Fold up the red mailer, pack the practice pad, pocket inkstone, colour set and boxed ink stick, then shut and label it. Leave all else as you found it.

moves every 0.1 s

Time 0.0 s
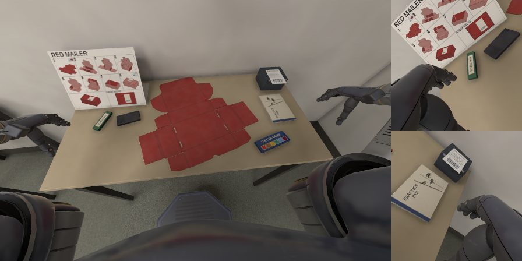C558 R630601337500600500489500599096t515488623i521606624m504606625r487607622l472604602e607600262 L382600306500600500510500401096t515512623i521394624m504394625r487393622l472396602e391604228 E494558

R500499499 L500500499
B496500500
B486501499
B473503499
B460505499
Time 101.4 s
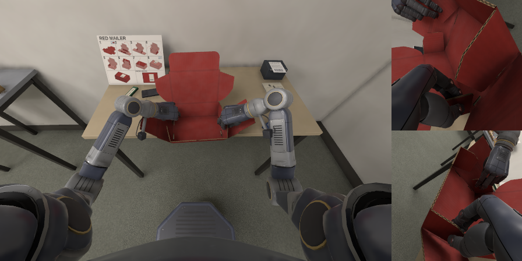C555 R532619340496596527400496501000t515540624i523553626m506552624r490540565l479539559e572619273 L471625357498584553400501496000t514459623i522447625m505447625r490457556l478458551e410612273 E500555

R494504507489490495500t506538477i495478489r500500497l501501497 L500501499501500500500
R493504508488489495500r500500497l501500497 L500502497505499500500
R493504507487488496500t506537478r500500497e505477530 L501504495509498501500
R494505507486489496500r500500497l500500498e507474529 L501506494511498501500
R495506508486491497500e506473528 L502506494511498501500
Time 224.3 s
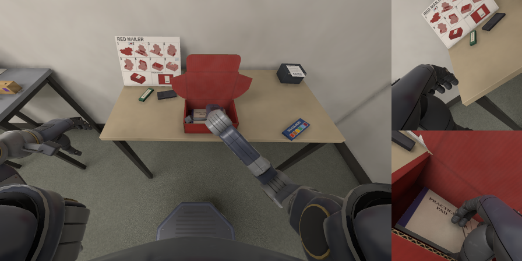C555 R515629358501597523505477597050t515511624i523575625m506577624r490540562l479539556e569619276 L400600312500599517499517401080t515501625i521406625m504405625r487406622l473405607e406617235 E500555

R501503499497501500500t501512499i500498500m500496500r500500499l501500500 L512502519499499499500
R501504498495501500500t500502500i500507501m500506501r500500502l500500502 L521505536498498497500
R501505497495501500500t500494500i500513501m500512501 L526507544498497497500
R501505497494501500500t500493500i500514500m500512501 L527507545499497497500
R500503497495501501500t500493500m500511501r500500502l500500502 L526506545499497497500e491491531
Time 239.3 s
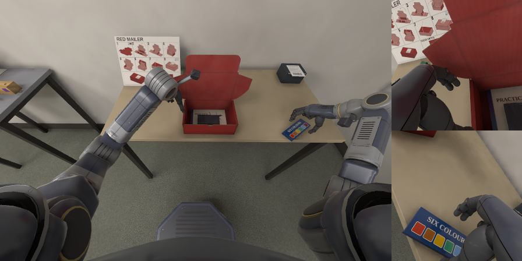C555 R621624346500600500443500582075t514502624i524592625m506592625r490540566l478539560e604602265 L479604361523597509536499407072t515497624i524410625m507409625r490460566l478461559e422599298 E500555

L452499511500484500500e485501492
L455501516500485501500
L458503521500484501500
L461505526500484500500
L463508531500484500500
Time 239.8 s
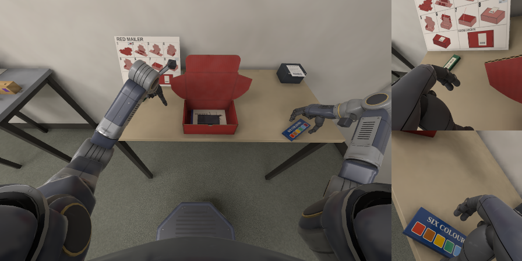C555 R621624346500600500443500582075t514502624i524592625m506592625r490540566l478539560e604602265 L456606373520597514562499421072t515497624i524410625m507409625r490460566l478461559e417599295 E500555

L466509535500485500500
L468510536501485500500e502487511
L468511537501484501500e503485513
L467511537501484501500e507483515
L468510538501484500500
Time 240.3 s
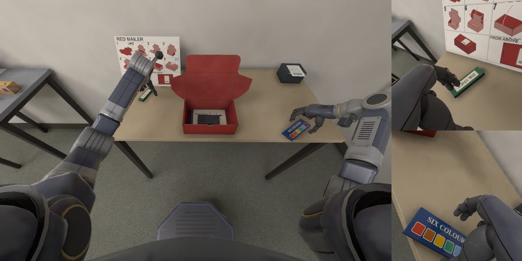C555 R621624346500600500443500582075t514502624i524592625m506592625r490540566l478539560e604602265 L438613394514597519582499443072t515497624i524410625m507409625r490460566l478461559e418592301 E500555

L469510537501485500500
L471510536501486500500
L472509533501486500500
L482505521501491500500
L494501507
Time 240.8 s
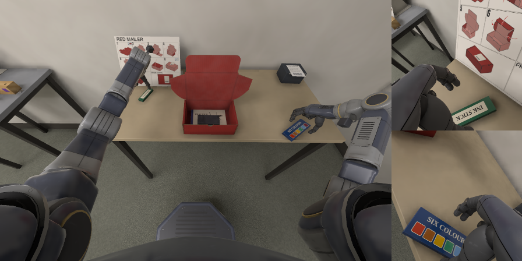C555 R621624346500600500443500582075t514502624i524592625m506592625r490540566l478539560e604602265 L425617409510597522592499462072t515497624i524410625m507409625r490460566l478461559e427579310 E500555

hold
hold
R499508499 L499503499t500497500i500502500m500503500
R499516500 L500507499t500490500i500505500m500505500
R499520500 L500509499t500495500
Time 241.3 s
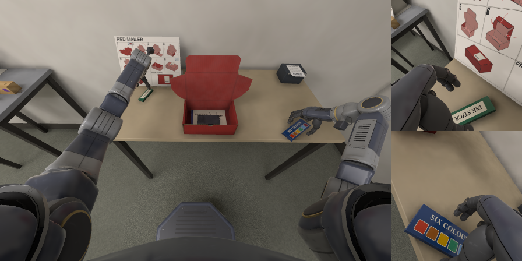C555 R621628346500600500443500582075t514502624i524592625m506592625r490540566l478539560e603603264 L425619410510597523592499462067t515494624i524412625m507412625r490460566l478461559e428580311 E500555

R499518499 L500509499t500496500i500505500m500505500
R499511498 L500509498t500497500i500505500m500505500
L500509498i500505500m500505500
L500508499t500495500i500502500m500502500
L500508499t501485498i499507499m499506499r500499498l501499498
